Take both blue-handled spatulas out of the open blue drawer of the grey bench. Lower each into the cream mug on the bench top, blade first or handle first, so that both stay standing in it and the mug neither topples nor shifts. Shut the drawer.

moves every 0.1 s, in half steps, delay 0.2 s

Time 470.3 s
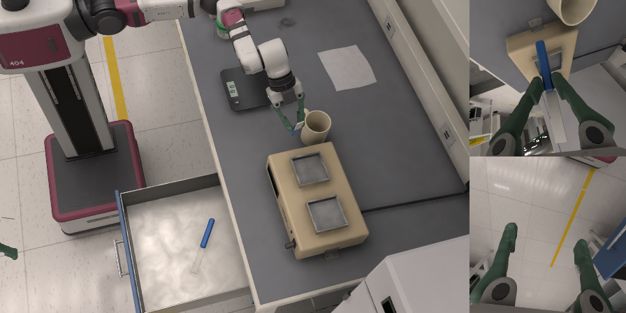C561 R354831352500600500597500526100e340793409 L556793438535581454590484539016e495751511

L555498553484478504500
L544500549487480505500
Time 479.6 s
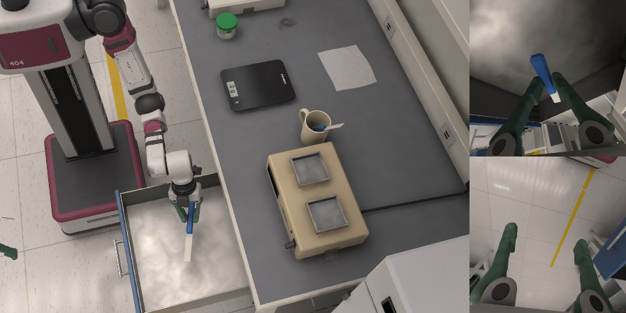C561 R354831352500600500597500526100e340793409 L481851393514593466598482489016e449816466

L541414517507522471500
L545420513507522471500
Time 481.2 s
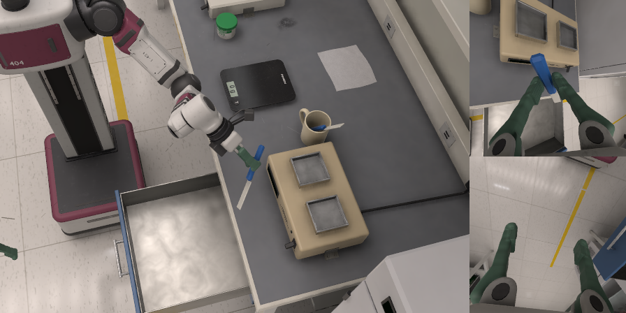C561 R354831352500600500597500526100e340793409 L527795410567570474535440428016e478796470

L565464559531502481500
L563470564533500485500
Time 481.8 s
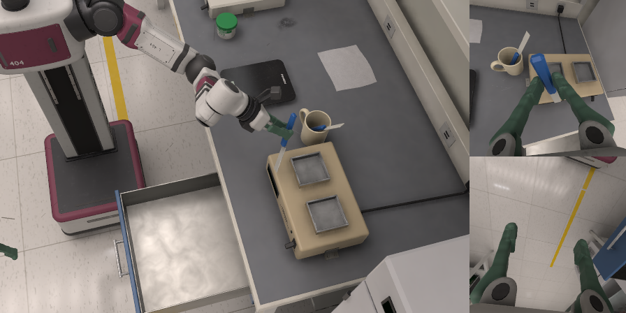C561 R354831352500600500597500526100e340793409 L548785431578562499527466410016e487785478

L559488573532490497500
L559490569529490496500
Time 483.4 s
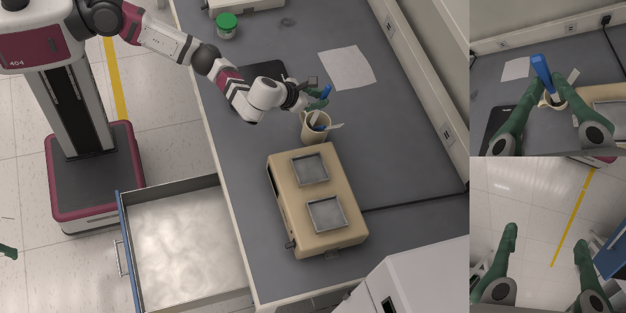C561 R354831352500600500597500526100e340793409 L571791456579553530536500407016e489783482

L497552499
L496548500
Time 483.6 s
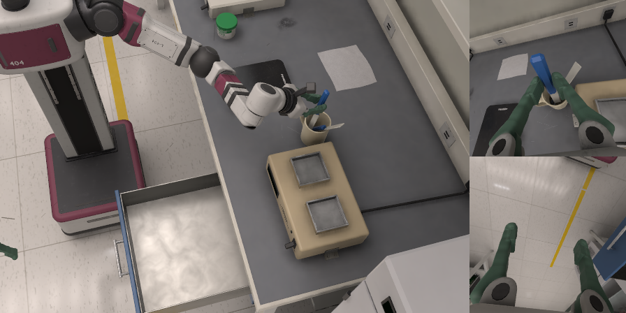C561 R354831352500600500597500526100e340793409 L570797455579553530536500407016e488786482

L497542499
L497534499
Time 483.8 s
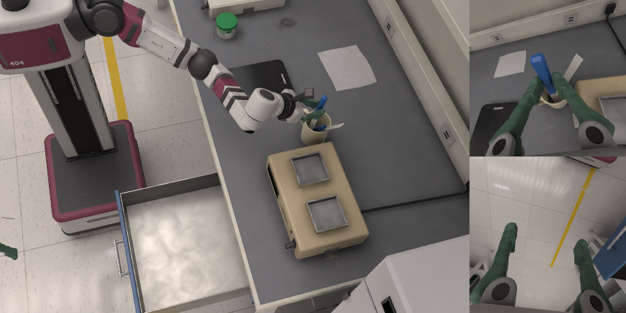C561 R354831352500600500597500526100e340793409 L570803455579553531536500407016e487788482

L497526499
L498518501500500500519
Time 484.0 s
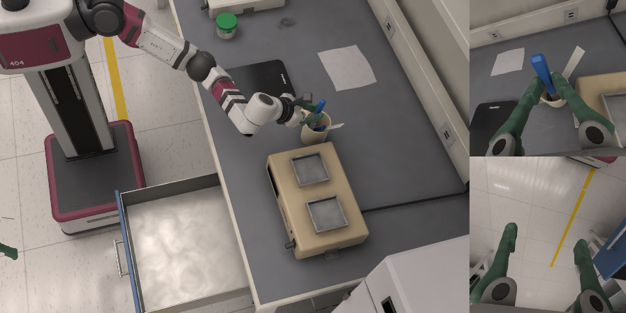C561 R354831352500600500597500526100e340793409 L570807455579553530536500407016e486790482

L498510501
hold
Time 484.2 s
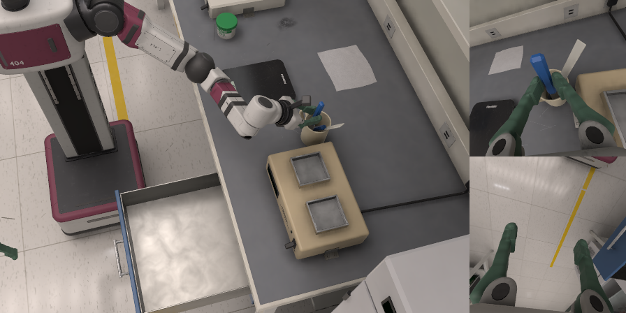C561 R354831352500600500597500526100e340793409 L570809455579553530536500407016e485791482

hold
hold
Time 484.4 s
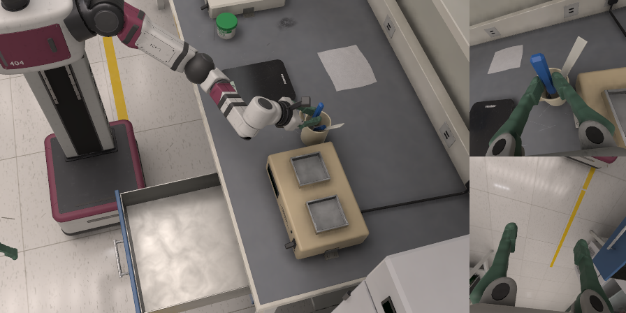C561 R354831352500600500597500526100e340793409 L570809455579553530536500407022e485791482

hold
hold
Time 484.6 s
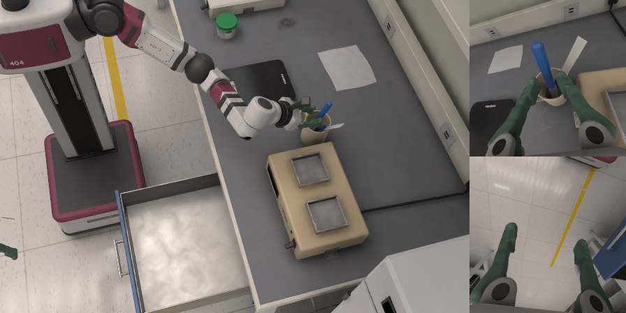C561 R354831352500600500597500526100e340793409 L570809455579553530536500407035e485791482

hold
L480482492
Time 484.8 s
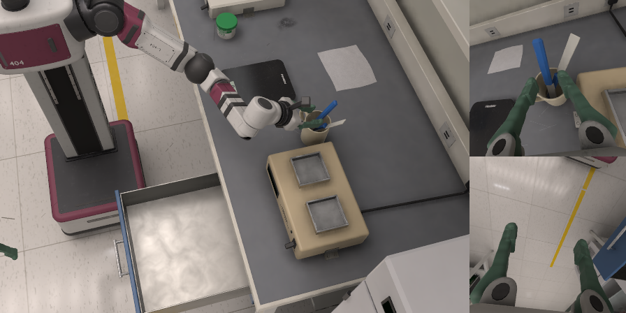C561 R354831352500600500597500526100e340793409 L570809455579553530536500407035e485791482

L457466482
L436462468496504502500
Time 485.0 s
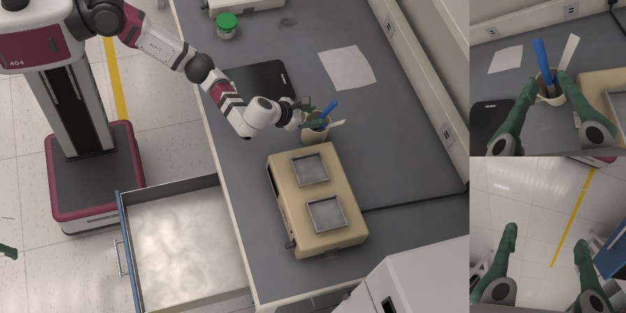C561 R354831352500600500597500526100e340793409 L568808455579553530536500407035e485791482

L420468456491508505500
L417488444487512505500
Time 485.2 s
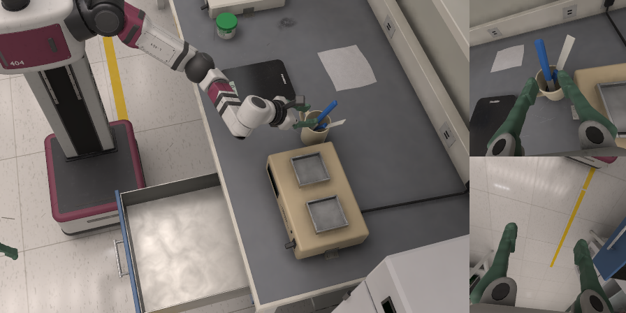C561 R354831352500600500597500526100e340793409 L561804451579554529535499406035e485792483

L420506434485514506500
L423520427486512507500
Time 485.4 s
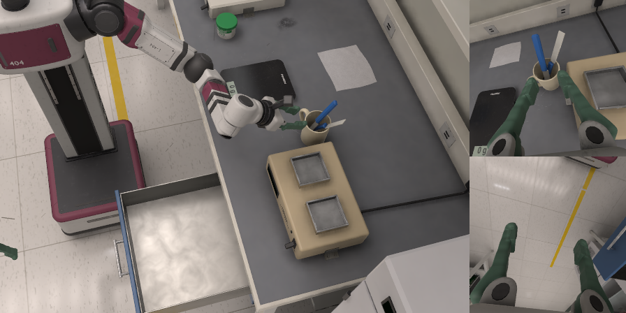C561 R354831352500600500597500526100e340793409 L552802445580556522530495405035e483795483

L426528424484512508480
L424532425482512509500
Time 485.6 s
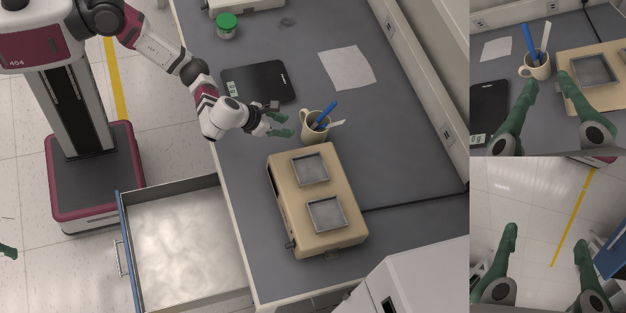C561 R354831352500600500597500526100e340793409 L544804438579559515526490404035e479799479

L422532428483512511500
L422534433484510513500
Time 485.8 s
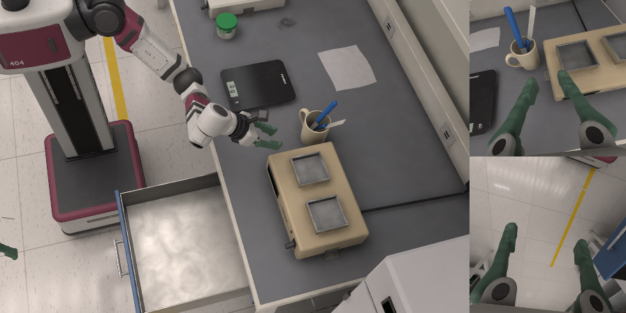C561 R354831352500600500597500526100e340793409 L535808429578563507522485404035e474803475

L420536434483510516500
L419538436484510517500
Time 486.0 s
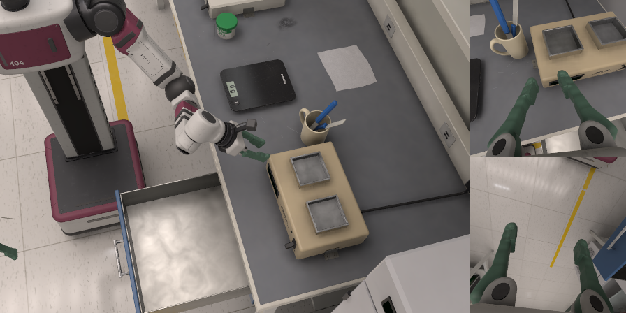C561 R354831352500600500597500526100e340793409 L527811422575566501519480404031e468806470

L416538440485508519500
L414538444486506521500
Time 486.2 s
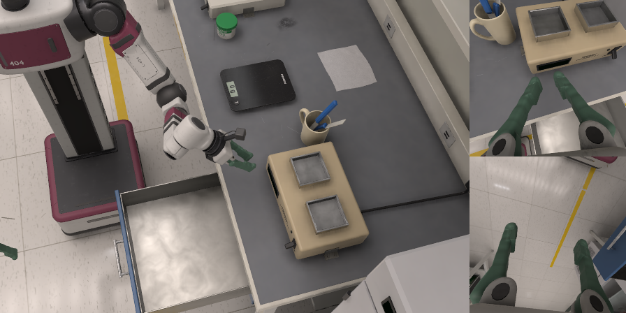C561 R354831352500600500597500526100e340793409 L518816415570571494516475404015e462809466

L413536446487506523500
L412536449489506522500
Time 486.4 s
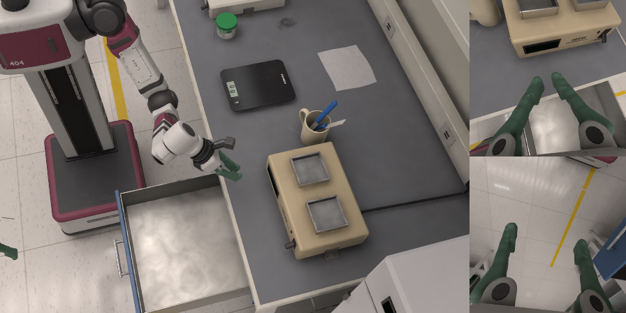C561 R354831352500600500597500526100e340793409 L508820408565575488516472406015e455811463

L409536451490504523500
L407534452491504525500
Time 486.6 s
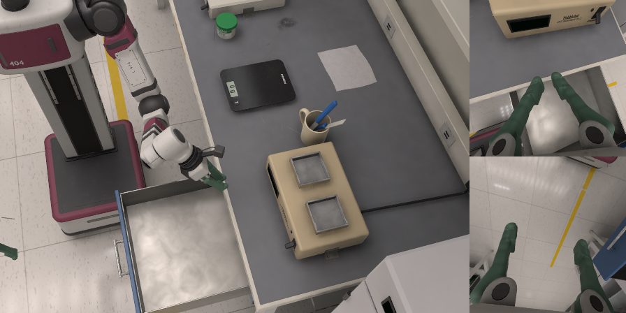C561 R354831352500600500597500526100e340793409 L498824403558580484517469406015e449812460

L407532452492502527500
L407530452494502528500
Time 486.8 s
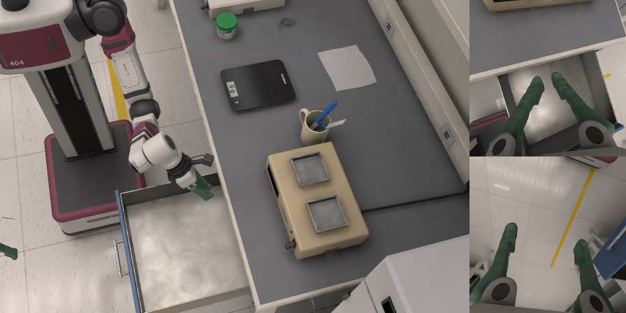C561 R354831352500600500597500526100e340793409 L488828397550584480519467407015e443812457

L405528453497502529500
L403528454498502530500
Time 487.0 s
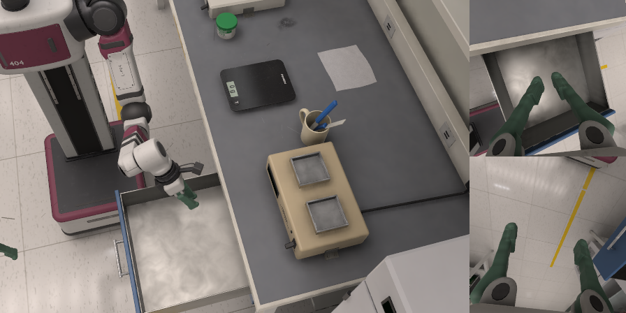C561 R354831352500600500597500526100e340793409 L478831392541588478522467408015e437812454

L403526454499502532500
L403524458502502535500
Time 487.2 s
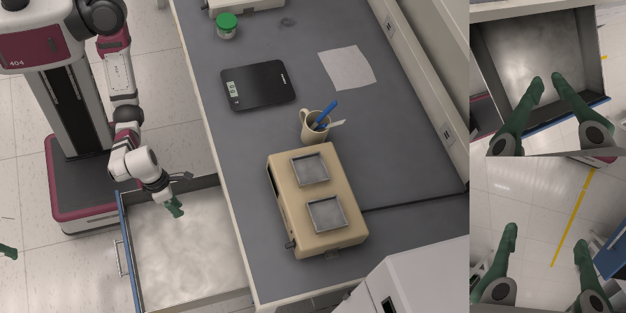C561 R354831352500600500597500526100e340793409 L467834386531592477525469408015e433810450

L402526464505502536500
L397528473510502536500
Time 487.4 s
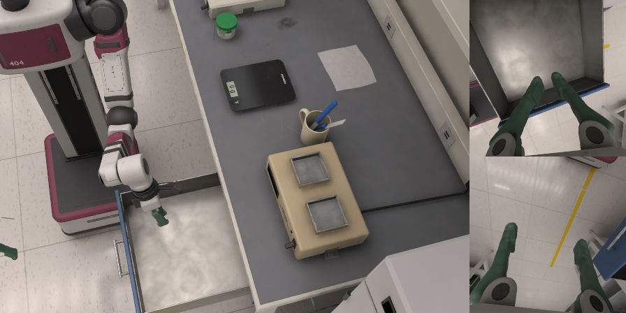C561 R354831352500600500597500526100e340793409 L456837382519596478528473408015e429808447

L397530484513502534500
L399534501519502531500
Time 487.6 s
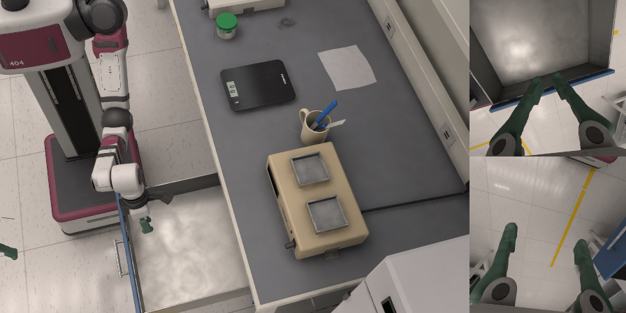C561 R354831352500600500597500526100e340793409 L445840378506598482530481407015e427805444

L402540515521502527500
L415552527520504521500
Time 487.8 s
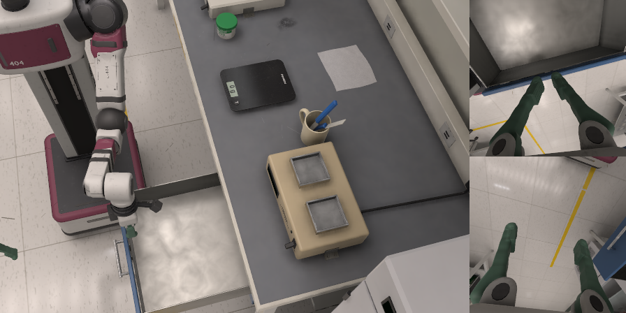C561 R354831352500600500597500526100e340793409 L433844378494599489531491405015e423803442

L430560535520506517500
L452564539519508510500
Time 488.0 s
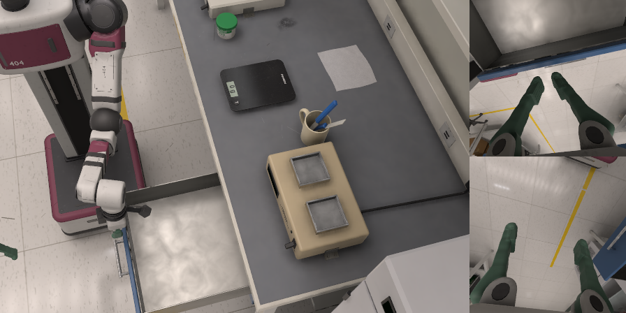C561 R354831352500600500597500526100e340793409 L424850381486599497530501405015e420803442

L474562536514506506500
L487554532511504503500
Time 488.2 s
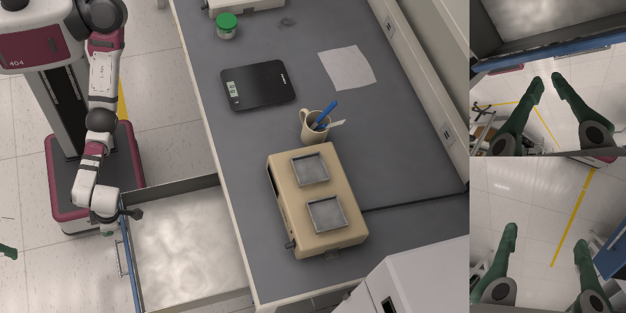C561 R354831352500600500597500526100e340793409 L418857385482598505527510404015e418803443

L495542525507504501500
L499522514
